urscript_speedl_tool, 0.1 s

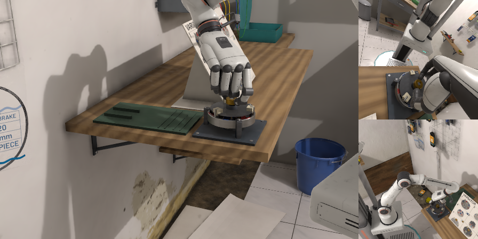R 136 393 1102, 0 100 0, 46 0 -89, 19, tips 24 39 154, 24 94 157, 9 64 89, -14 60 80, -31 59 73. Base. Camera 473, 0 37 93, 100 1 0

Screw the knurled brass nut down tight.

speedl(in_tool([-0.002, 0.004, -0.005, 0.01, -0.02, -2.25]), a=5)
rq_move(216)
set_thumb([0.000, 0.000, 0.000])
set_index([0.000, 0.000, 0.000])
set_middle([0.000, -0.020, 0.032])
set_ring([0.000, -0.010, 0.063])
set_little([0.009, -0.020, 0.052])
set_base([0.000, 0.000, 0.00])
